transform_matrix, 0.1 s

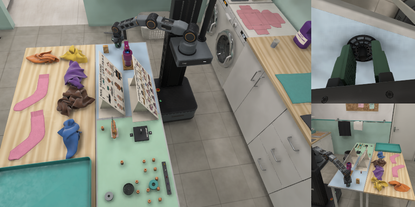R -218 -559 21, 0 -1 -100, -45 89 0, 26. Base. Camera 1342 -609 1347, -54 17 -83, 19 98 7
matrix: -0.893 -0.450 -0.004 -0.218 -0.450 0.893 -0.006 -0.559 0.007 -0.004 -1.000 0.021; gripper: 0.026
base: 0.000 0.000 0.000

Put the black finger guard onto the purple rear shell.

matrix: -0.893 -0.450 -0.004 -0.218 -0.449 0.893 -0.007 -0.559 0.007 -0.004 -1.000 0.021; gripper: 0.006
